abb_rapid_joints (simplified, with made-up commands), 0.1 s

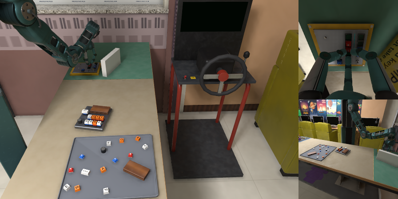R joints -32 31 82 41 -103 111, 438 312 852, 0 0 -100, 41 -91 0, 13, tips 0 -14 153, 14 8 153, -13 8 153. Torso joints 650. Base. Camera -61 -949 1495, 50 64 -58, 79 -62 1
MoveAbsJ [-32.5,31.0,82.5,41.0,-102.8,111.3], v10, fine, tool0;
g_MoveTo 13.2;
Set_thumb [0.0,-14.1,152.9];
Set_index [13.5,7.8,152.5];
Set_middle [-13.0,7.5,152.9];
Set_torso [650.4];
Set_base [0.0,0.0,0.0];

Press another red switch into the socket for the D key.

MoveAbsJ [-32.7,31.4,81.5,40.9,-102.2,111.0], v40, fine, tool0;
g_MoveTo 4.6;
Set_thumb [0.0,-8.2,152.9];
Set_index [9.5,5.3,152.5];
Set_middle [-8.3,4.7,152.8];
Set_base [-0.1,0.0,0.0];
